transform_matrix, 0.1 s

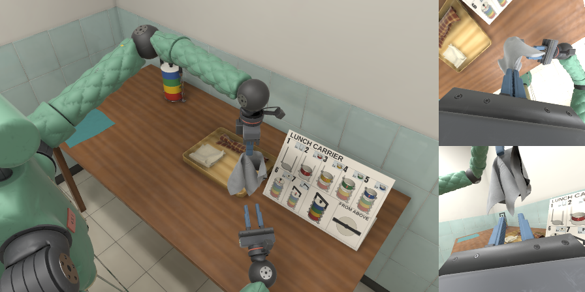R 688 -156 991, 30 87 40, 94 -34 2, 27. L 711 -80 1185, 0 0 -100, -48 -88 0, 2. Base. Camera 275 -745 1931, 33 66 -68, 89 -45 -1
right matrix: -0.156 0.942 0.299 0.688 -0.372 -0.336 0.865 -0.156 0.915 0.023 0.403 0.991; gripper: 0.027
left matrix: 0.876 -0.481 0.000 0.711 -0.481 -0.876 0.000 -0.080 0.001 0.000 -1.000 1.185; gripper: 0.002
base: 0.000 0.000 0.000

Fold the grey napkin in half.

right matrix: -0.176 0.931 0.321 0.683 -0.420 -0.366 0.830 -0.149 0.890 0.011 0.455 0.996; gripper: 0.024
left matrix: 0.901 -0.434 0.000 0.710 -0.434 -0.901 0.000 -0.080 -0.001 0.000 -1.000 1.193; gripper: 0.004
